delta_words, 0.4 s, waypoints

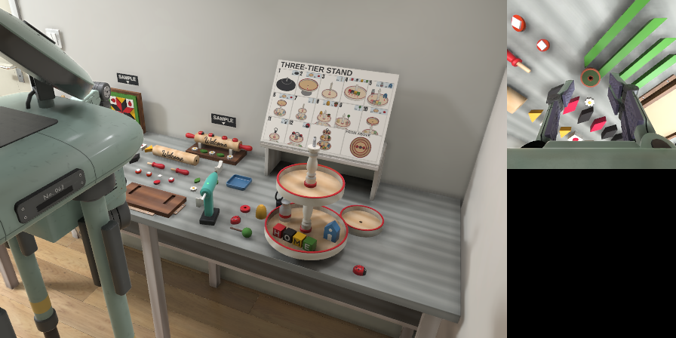R -560 731 1429, 0 100 0, -94 0 -35, 58. Base. Camera 816, 1 49 87, 100 -1 0

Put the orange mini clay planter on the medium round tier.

R right 3 down 47 away 1 tipaway 1 B500500500
